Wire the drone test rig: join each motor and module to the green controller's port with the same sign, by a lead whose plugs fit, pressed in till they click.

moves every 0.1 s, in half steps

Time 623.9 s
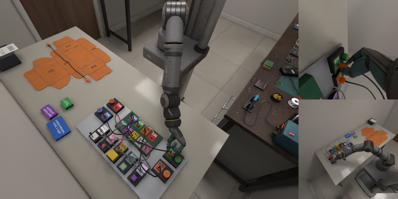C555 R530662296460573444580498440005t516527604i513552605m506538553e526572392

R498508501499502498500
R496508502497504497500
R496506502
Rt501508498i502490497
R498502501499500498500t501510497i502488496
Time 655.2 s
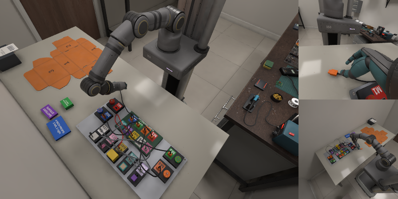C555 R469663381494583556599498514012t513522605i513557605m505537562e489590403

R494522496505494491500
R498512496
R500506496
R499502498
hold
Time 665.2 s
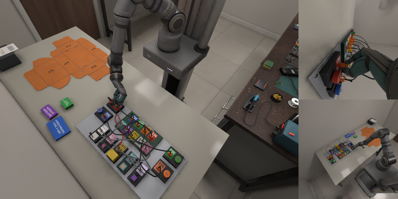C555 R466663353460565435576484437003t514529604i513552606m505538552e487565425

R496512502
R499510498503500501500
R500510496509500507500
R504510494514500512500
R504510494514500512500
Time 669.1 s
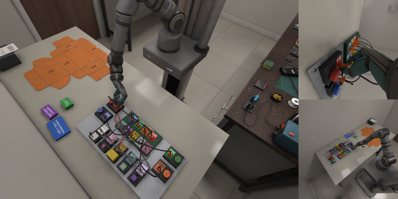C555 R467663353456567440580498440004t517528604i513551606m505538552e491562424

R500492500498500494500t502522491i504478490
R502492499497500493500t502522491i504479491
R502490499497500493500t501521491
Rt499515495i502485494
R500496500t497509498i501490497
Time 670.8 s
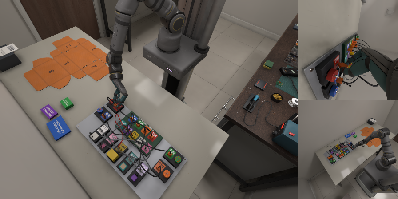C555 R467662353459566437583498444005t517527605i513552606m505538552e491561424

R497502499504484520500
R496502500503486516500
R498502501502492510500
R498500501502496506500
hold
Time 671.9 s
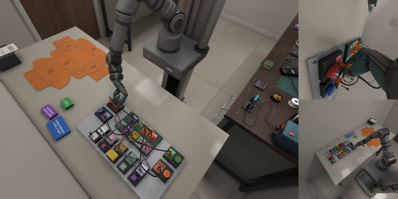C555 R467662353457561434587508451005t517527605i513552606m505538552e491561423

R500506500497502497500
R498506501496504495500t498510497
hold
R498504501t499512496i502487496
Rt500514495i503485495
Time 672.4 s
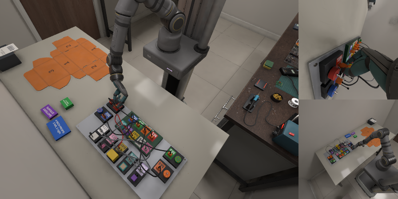C555 R467663353457561433586505449005t515527605i513552606m505538552e490563423

Rt501516494i503482493
Rt501518493i503481492
Rt502520492i504479491
Rt502521492i504478491
hold
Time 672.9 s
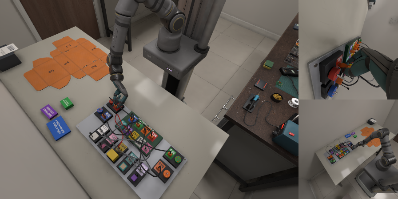C555 R467663353457560433586505449004t515528604i513551606m505538552e490563423

Rt502520492
Rt502523490i504476489
R496504502500502500500t503524490i504475489
R496504502499504498500
R496504502498504496500
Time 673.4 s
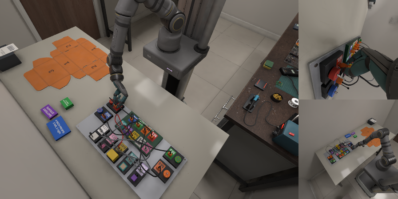C555 R467663353456560433586505449004t515528604i513551606m505538552e490563423

R496506502498504496500
R496506502
hold
R498506501
hold
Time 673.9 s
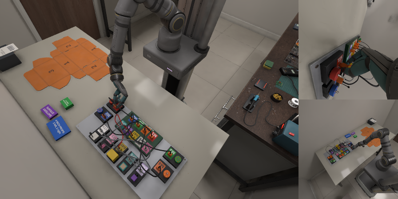C555 R467663353456560433585503447004t515529604i513552606m505538552e489563424

hold
hold
hold
R496508502497508497500t504526488i506472487
R497512503491514493500t504527487i506471486
R495514504487514490500
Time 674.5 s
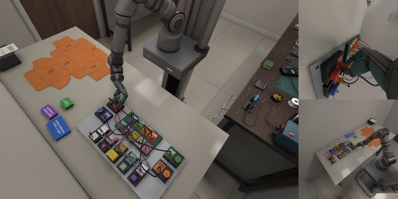C555 R467664353455559433583501444003t514529604i513552606m505538552e489564424

R495514504489508490500
R494512502492504491500
R494512502
R496512502501502497500
R497512499506500504500
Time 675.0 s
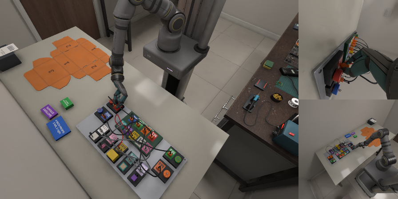C555 R466664354455557431581492442003t513530604i513552606m505538552e486566425

R501512497511500510500
R503512497514500513500
R503510497514500512500
hold
R496510502501500497500
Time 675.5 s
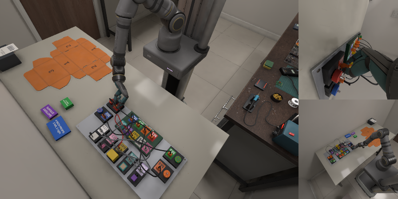C555 R467665353451558435581502441003t512530604i513552606m505538552e489564424

R493510503493500490500t508525488
R492512506489500485500
R492512506490500487500
R494512502
R496512502502502499500
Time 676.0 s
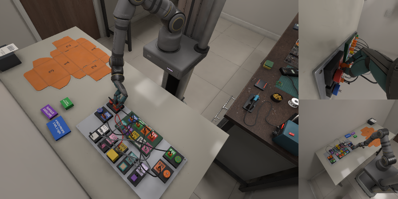C555 R466665354456557431581493442003t513530604i513553606m505538552e486566425

R497512499507502506500
R499512498509500507500
R499512498509500505500
hold
hold
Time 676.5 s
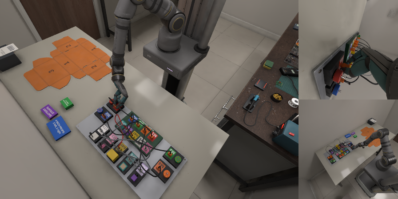C555 R467665354453558433581498441003t513530604i513553606m505538552e488565424

hold
R497512499503500503500t509526487i507469484
R499512498507498506500t509527486
R499514498509498507500i507468483
R499514498509498507500i507469484
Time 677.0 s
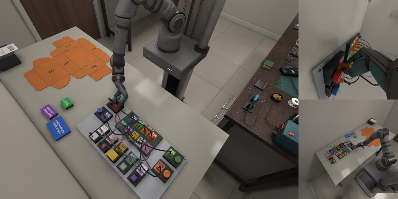C555 R467665353452558434581501442003t515529604i513552606m505538552e488564424

R499516498505498502500
R498516501501500497500
R496516502497500493500t502528486i507468483
R494516502494500492500
R494514501498500496500
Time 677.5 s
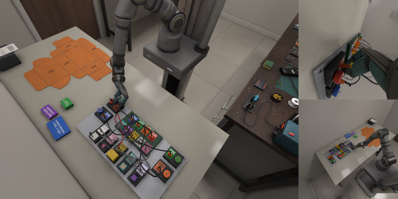C555 R467666353453558433582500442003t511530603i513552606m505538552e488565423

R496512500505500502500
R497512497509500507500
R497512497508500508500
R497512499503500503500
R496512500501500497500
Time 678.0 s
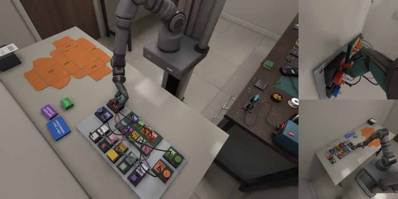C555 R467666353451558435582504442003t510530603i513552606m505538552e488565423

Rt508527487
R496512500501500497500
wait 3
Rt510527487
R496510500
R499508498503500501500
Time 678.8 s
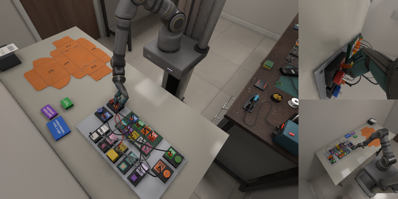C555 R467666353452558435582502442002t509530603i513552606m505538552e488565423

R502508499505500502500
R504506498506500504500
R504504498
R504502498
R504502498503498501500t505515495i503483494
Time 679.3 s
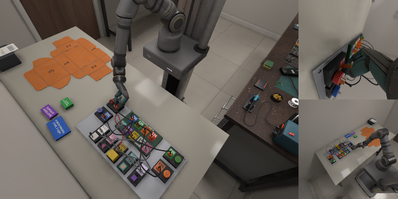C555 R467666353450559436581505442003t511529604i513552606m505538552e489564423

Rt499500500i500501500
R502502499t499500500
Rt500500499i500502500
Rt501499499i500502499
Ri500503500
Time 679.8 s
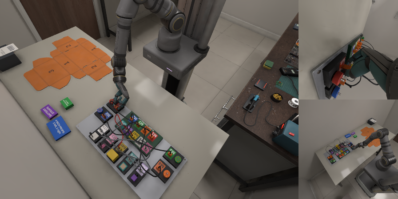C555 R468666353451559436582506443007t509526604i513554606m505538552e490564423

Rt502496500i500503499m500499504
Rt503496501m500499503
R501496502t504496501i500500499m500500505
R499490503t504496501i500499500m500500505
R497480503500500491500m500500503
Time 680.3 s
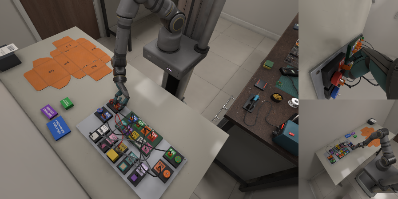C555 R468665353451559436582506443011t512523604i513557605m505537558e490563423

R494470501502500475500t503497501m500500502
R490468498503500462500m500500502
R490472498507500456500t499501500
R493482499508500464500t498502500m500500502
R496490500m500500502
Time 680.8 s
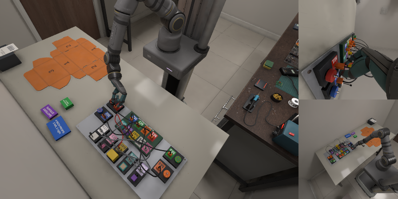C555 R467660353466571438581489443013t514521605i513556605m505537561e490562425

hold
R498498501501498497500
hold
hold
hold
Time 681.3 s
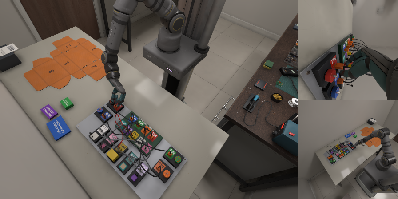C555 R467660353469573439581487443012t513522605i513556605m505537562e490562424

R500498496t500503500i500498500
R500498491t500506500i500495500
hold
Rt500506500i501495500
R502502499t500505500i501495500
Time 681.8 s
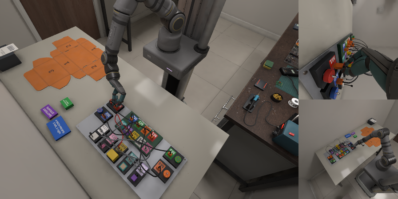C555 R467660352469573439581487443002t513529605i513551605m505537562e490562424

R500506500t500505500i501495500
R499510503499500498500t500506500i500495500
R495510504t500507500i500494500
R494510507498498496500t502508499i501493499
R494512507t503509499i502491498
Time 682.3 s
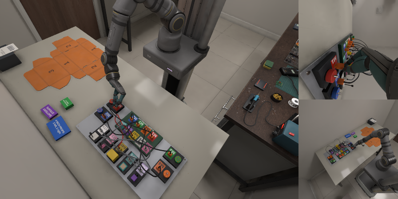C555 R467661352470573438581485444000t509534605i513548607m505537562e489563424

R494514507498496496500i502490497
R494516507t504507498
R493518505499498498500t505517494i503479492m500500498
R493518505t507524490i505471487m500500497
R494522502t507523490i505469486
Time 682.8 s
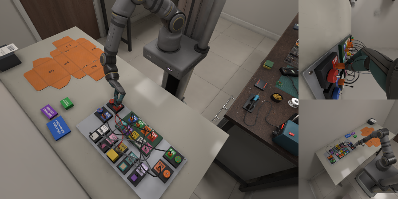C555 R467661353473572436582483446000t508542603i513550607m505538560e488565424

R493524503502498499500t506515494i504474489m500500497
R494524502501498497500t506509497i503479493
R492526501t506504499i503484495
R492528501
R488528503
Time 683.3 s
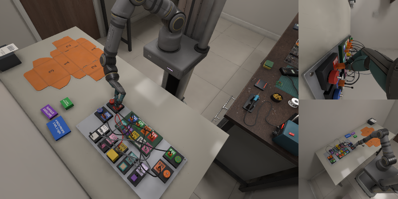C555 R467662353474571434583481447000t507542603i514551607m505538559e487566424

hold
hold
hold
hold
hold
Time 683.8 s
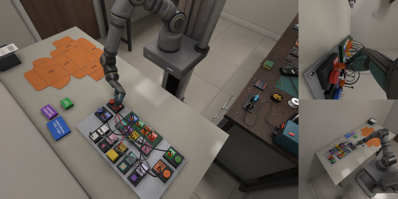C555 R467662353475571434583481447000t506543603i513551607m505539559e487566424

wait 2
R494518501
R496512500
R498506501
R498500501
R498498501
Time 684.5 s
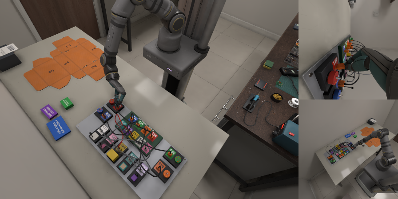C555 R468661353474572435583482447000t508541603i514549607m505538559e488565424

R498496501i502485495m500498500
Rt505499500i500491497m500499500
Rt504488501i499503499m500500501
Rt504482500i498512499m500500502
Rt505481500i499514499m500499504
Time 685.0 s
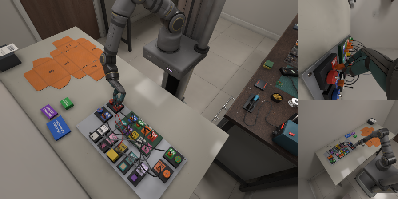C555 R467661353474572436582482446003t511528604i513551605m505537560e488564424

Rt504485500i499514499m500500502
R500498500t501494500i499509499m500500501
Ri499506500m500500501
Rt499501500
Ri499500500
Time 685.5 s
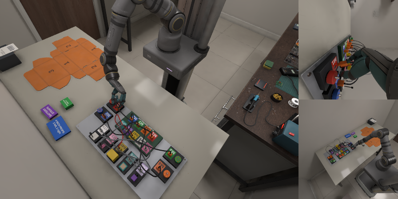C555 R468661353474572436583482446018t513519604i512564605m505537563e488564424

Ri500499500
Ri500498500
Ri501497501
Ri501497501
Ri500497500
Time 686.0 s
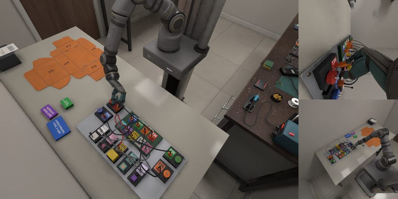C555 R468661353474572436583482446016t513520604i513561606m505537563e488564424

Ri500496500
hold
hold
R503498501502500504500i501497500
R506494499505502511500
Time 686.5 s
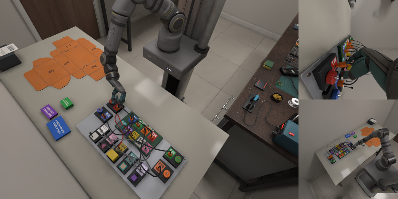C555 R468660353473572436583483446015t513520604i512559606m505537563e488564424

R513492494509504520500i501497499
R517492488514506531500i500497499
R520498485517506539500
R520504485518506542500
R515510485518506542500i500501500
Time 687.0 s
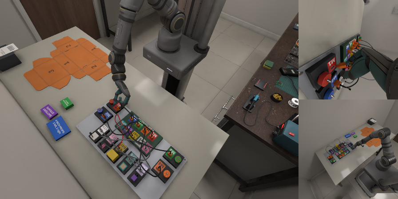C555 R471660351454569445581509443014t513520604i513556605m505537563e496558423

R512514486517508540500
R506516489518506536500
R503516492515506529500i500501500
R498510494511504519500
R497506497505502511500
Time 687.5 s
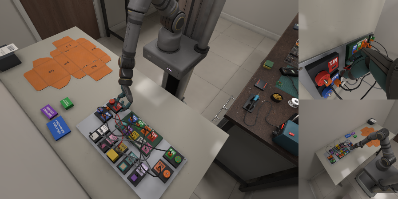C555 R471663349437563454575532442014t513520604i513558605m505537563e501556419

Ri500501500
hold
hold
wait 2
R494494502501500493500
R489488505503500486500
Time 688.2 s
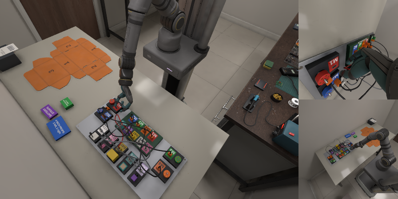C555 R471662349437563455575532442015t513520604i513558605m505537563e502556418

R477482508505498476500e466502537
R469482509508498468500e466506532
R462486512510498463500e470512517
R460490513513498460500
R460496513515498459500
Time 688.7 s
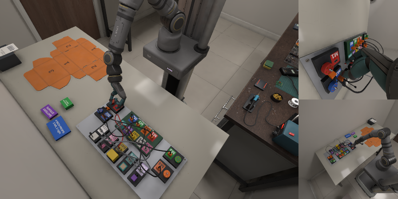C555 R465660351455579458581517444015t513520604i513558605m505537563e496557423

R461500510515496459500
R462506508515496459500
R463510505513498460500
R468512503512498467500
R477512501509498476500
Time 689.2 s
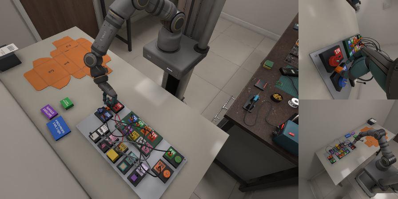C555 R458662352480592465585498447015t513520604i513558605m505537563e490566418

R487508501505500487500
R494506501501500493500
R497502499
hold
R500500500500500500500
hold
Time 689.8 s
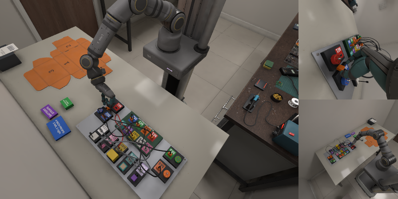C555 R457663352484593467585495447015t513520604i513558605m505537563e488570416

hold
R499502498500502500500t500501500
R498504496498506501500t501508499i501494499m500500498
R500510496497512503500t500502500i500499500m500500499
R499514494495518504500t501508498i501493498m500500498
R499514494495516504500t499497501i499502501m500500501
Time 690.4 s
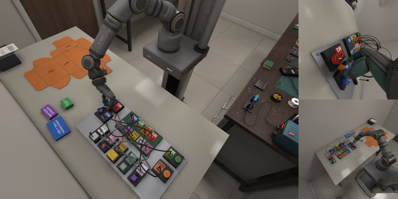C555 R457664351481592466582496442008t513525604i514555604m505537561e488570417

R499514494497512503500
R498510496t499495501
R498508496
hold
R497504499
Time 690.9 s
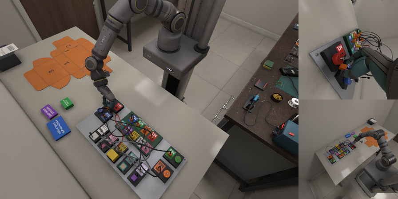C555 R457666350478591466578496438013t513522604i513557605m505537562e488570417

hold
Rt500505500i500494500
hold
Ri500494500
Rt500505500i501494500
Rt500501500i500498500
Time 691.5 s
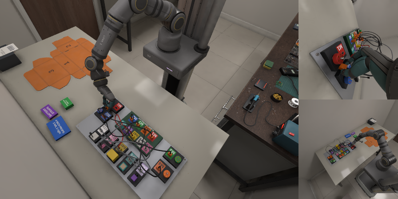C555 R456666350477591466578497438007t513524605i513551606m505537562e488570417

Rt500508498i501492497m500500499
Rt501516495i502485494m500500497
Rt502521492i504481491
Ri503482492m500500497
Ri504481492m500500497
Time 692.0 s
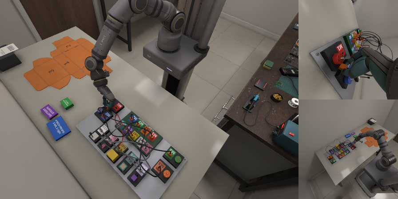C555 R456666350477591466578496438005t513526604i513549605m506537559e488570417

Rt502520493
Rm500500497
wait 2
R499500498m500500498
R498496496
R495488493498500501500
